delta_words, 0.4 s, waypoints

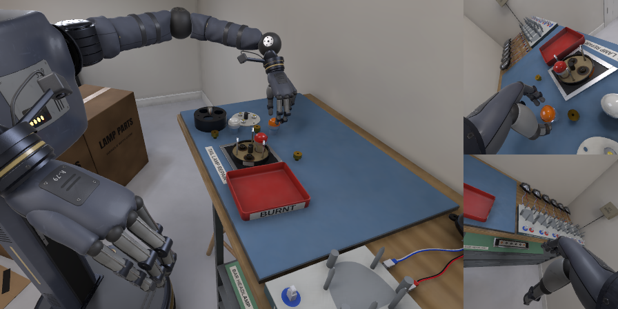R -132 289 195, 0 100 0, 98 0 -18, 96, tips 15 -12 123, 21 106 124, 4 106 125, -13 107 122, -28 104 102. L 145 414 779, 0 100 0, -37 0 93, 44, tips 15 -17 125, 24 -76 126, 6 -76 125, -10 -41 65, -22 -39 58. Base. Camera 497, 1 59 81, 100 -1 0

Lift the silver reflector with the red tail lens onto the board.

R right 0 L left 22 up 45 near 47 ccw 20 open 1t500500500i500500500m500500500r500500501l501500501 B500500500
